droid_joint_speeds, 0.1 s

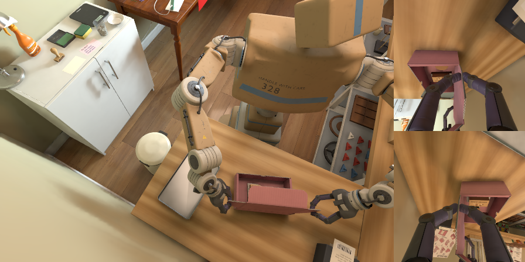R joints 109 19 -120 58 -46 42 -34, 558 -152 903, 9 48 -87, -100 3 -9, 0, tips 0 -8 144, 0 5 143. L joints 107 32 -105 83 -54 18 -18, 523 157 903, 21 -44 -87, 96 25 10, 0, tips 0 11 144, 0 -1 144. Torso joints 418. Base. Camera 672 -248 1723, -42 -9 -90, -20 98 -1

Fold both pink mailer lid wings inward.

[-0.07, 0.48, 0.53, 0.97, -0.13, -1.10, 1.00, 1.00, 0.000, 0.000, 0.000, 0.000, 0.000, 0.000, -0.08, 0.10, 0.21, 0.57, -0.13, -0.75, 1.16, 1.00, 0.000, 0.000, 0.000, 0.000, 0.000, 0.000, 0.000, 0.000, 0.000, 0.00]
